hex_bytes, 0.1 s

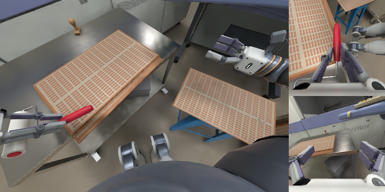R 250 255 304, -77 11 63, 64 23 74, 120. L -264 290 41, 56 79 23, 50 -10 -86, 23. Camera 970, 0 92 39, 100 0 0

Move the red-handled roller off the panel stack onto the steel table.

7E77F97DF7F880F81E0007FC7CF7F98167F27EDFDF
